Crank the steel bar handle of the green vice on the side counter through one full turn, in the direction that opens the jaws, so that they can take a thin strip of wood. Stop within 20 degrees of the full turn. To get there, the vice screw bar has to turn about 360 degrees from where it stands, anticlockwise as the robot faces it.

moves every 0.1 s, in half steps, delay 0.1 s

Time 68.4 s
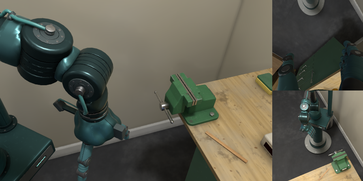C544 R482636335500600500545500589126t500424645i535574647m512574647r488574647l465574647

hold
R501502510502496496500
R505506526502492490500
R510510546502486482500
R516514560503480475500
R515516568505476470500
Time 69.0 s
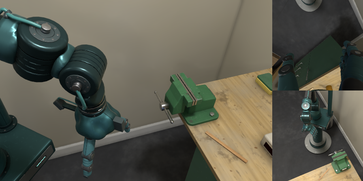C544 R484638343511599502537494593126t500424645i535574647m512574647r488574647l465574647

R515518571504474469500
R515518571504474469500
R518518571506476469500
R517518570506476469500
R517516570505476470500
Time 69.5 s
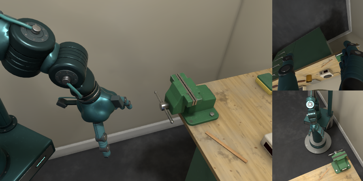C544 R489642361536593511512484598126t500424645i535574647m512574647r488574647l465574647

R517516570505474470500
R517518570505474470500
R517520570505476468500
R518520568505476468500
R518520568505474470500
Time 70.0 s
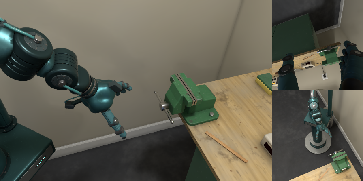C544 R494647380556580524486481597126t500424645i535574647m512574647r488574647l465574647

R518518571505474470500
R520518570505476470500
R518520568505476470500
R518520568506474469500
R518520568505474468500
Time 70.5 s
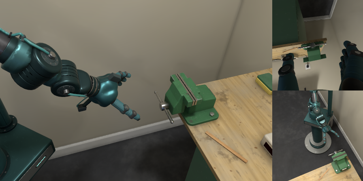C544 R499651398567562541460484590126t500424645i535574647m512574647r488574647l465574647

R520520570504476469500
R520520570505476470500
R520520570505474470500
R521520568505474470500
R517518558505478473500
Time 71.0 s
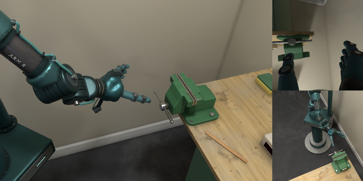C544 R504656417570542558438495578126t500424645i535574647m512574647r488574647l465574647

R512512541503486480500
R507506521503492489500
R503502509
hold
hold
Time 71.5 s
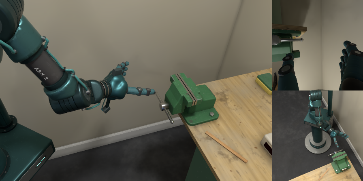C544 R505657423569534563433500574126t500424645i535574647m512574647r488574647l465574647

R503502503
R517510509
R532520519500498500500
R540528528
R537536533
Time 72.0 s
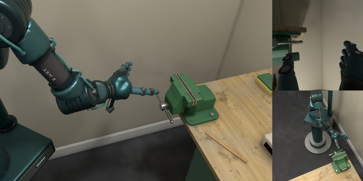C544 R511661426569534564432500573126t500424645i535574647m512574647r488574647l465574647

R521550527
R505564514
R500570497
R503576483
R509566463
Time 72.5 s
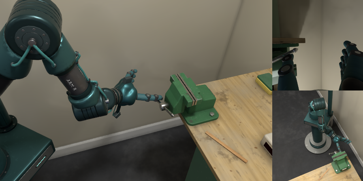C544 R514676429569534564432501573126t500424644i535574647m512574647r488574647l465574647

R514554448
R517538437
R520522428
R520498426t500496498
R522480427
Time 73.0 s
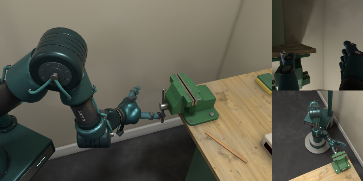C544 R518684414569534564432500573126t500428646i535574647m512574647r488574647l465574647

R521460435t500493497
R518444447t500491496
R512432464t500490496
R506424478t500491496
R500422500t500492496
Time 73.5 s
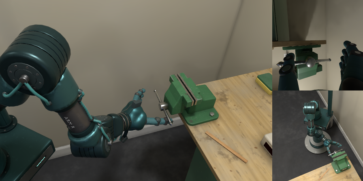C544 R521671403569534564432499573126t500423644i535574647m512574647r488574647l465574647

R494424517
R488432536
R482446550t500498499
R480464563t500501500
R477482569t500504502
